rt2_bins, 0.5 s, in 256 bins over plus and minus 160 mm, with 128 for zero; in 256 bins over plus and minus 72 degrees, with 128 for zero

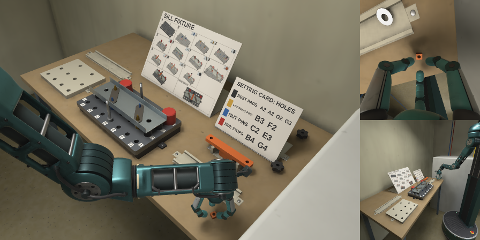R 248 -423 41, 0 0 -100, -100 -3 0, 29, tips 0 -23 152, 20 12 152, -20 11 152. Base. Camera -233 -387 776, 75 9 -66, 13 -99 1

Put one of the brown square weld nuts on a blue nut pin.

0 129 128 118 128 128 132 204 128 128 128 128 128 128 128 128 128 128 128 128
